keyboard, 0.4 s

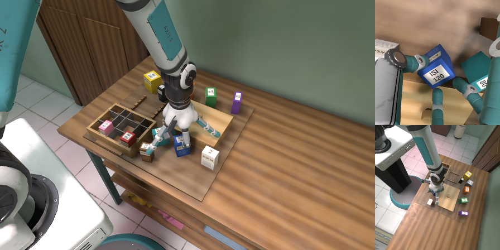R -24 598 484, 0 100 0, -30 0 96, 50, tips 0 -33 146, 112 -36 130, 20 27 146, -19 26 147, -110 -36 132. Base. Camera 685, 0 75 67, 100 1 0

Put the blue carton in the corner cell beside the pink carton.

> f8 x11 thumb 0 -1 0 middle -3 -3 0 ring 3 -4 0
